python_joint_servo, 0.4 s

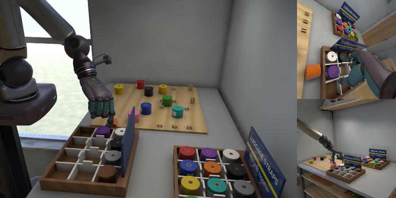R joints 33 8 8 119 -44 24 49, 432 -227 98, -9 -10 -99, 75 -66 0, 42, tips 15 8 124, 15 86 126, 7 44 74, -10 40 66, -22 39 59. Torso joints 598. Base. Camera 576 -857 455, 1 91 -41, 100 0 2
arm.servo_j([0.578, 0.145, 0.133, 2.083, -0.770, 0.413, 0.863])
arm.gripper.move(0.042)
arm.move_thumb(0.015, 0.008, 0.124)
arm.move_index(0.015, 0.086, 0.126)
arm.move_middle(0.007, 0.044, 0.074)
arm.move_ring(-0.010, 0.040, 0.066)
arm.move_little(-0.022, 0.039, 0.059)
torso.move(0.598)
base.move(0.000, 0.000, 0.000)

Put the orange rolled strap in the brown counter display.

arm.servo_j([0.423, 0.146, 0.145, 2.144, -1.121, 0.465, 0.980])
arm.gripper.move(0.043)
arm.move_thumb(0.015, 0.007, 0.124)
arm.move_index(0.015, 0.087, 0.126)
